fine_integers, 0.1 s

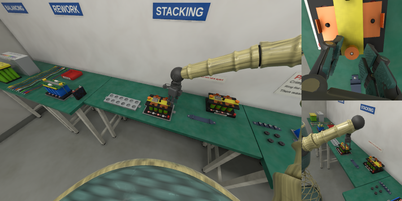R 680 -57 106, 0 0 -100, 85 -53 0, 42. Camera 131 13 642, 70 12 -70, 17 -99 0
67976,-5698,10631,27474,15203,6,4202

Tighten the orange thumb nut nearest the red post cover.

67968,-5626,10611,27473,15199,10,198
